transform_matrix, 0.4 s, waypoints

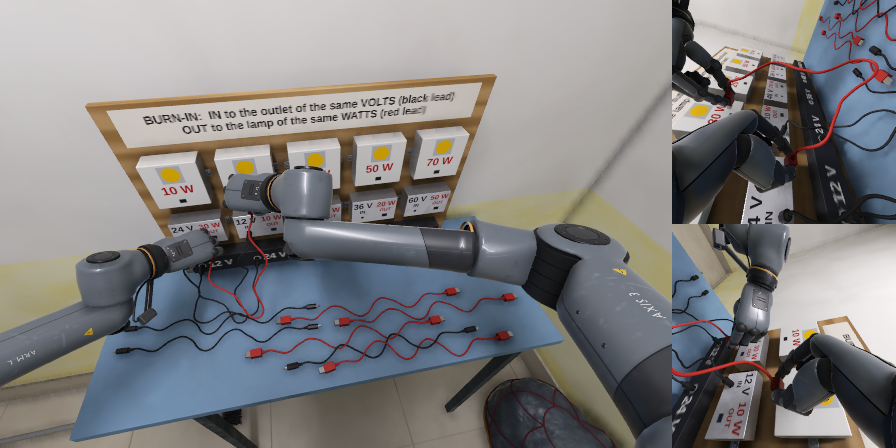R 579 192 314, 64 17 -75, 2 97 23, 4, tips 16 31 124, 25 59 125, 6 45 63, -14 43 56. L 554 306 189, 65 11 -75, -42 88 -23, 4, tips 16 -31 123, 25 -59 125, 6 -45 63, -14 -43 56. Base. Camera 131 3 726, 70 2 -72, 3 -100 0
right matrix: -0.767 0.018 0.641 0.579 0.162 0.973 0.166 0.192 -0.621 0.231 -0.749 0.314; gripper: 0.004; thumb: 0.016 0.031 0.124; index: 0.025 0.059 0.125; middle: 0.006 0.045 0.063; ring: -0.014 0.043 0.056
left matrix: -0.631 -0.420 0.652 0.554 -0.467 0.877 0.113 0.306 -0.619 -0.233 -0.750 0.189; gripper: 0.004; thumb: 0.016 -0.031 0.123; index: 0.025 -0.059 0.125; middle: 0.006 -0.045 0.063; ring: -0.014 -0.043 0.056
base: 0.000 0.000 0.000

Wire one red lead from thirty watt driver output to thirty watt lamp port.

right matrix: -0.768 0.009 0.640 0.588 0.149 0.975 0.165 0.194 -0.622 0.223 -0.751 0.313; gripper: 0.000; thumb: 0.017 0.043 0.121; index: 0.024 0.048 0.121
left matrix: -0.639 -0.405 0.654 0.564 -0.456 0.884 0.101 0.307 -0.619 -0.233 -0.750 0.189; gripper: 0.000; thumb: 0.020 -0.043 0.120; index: 0.023 -0.047 0.121; ring: -0.013 -0.043 0.056
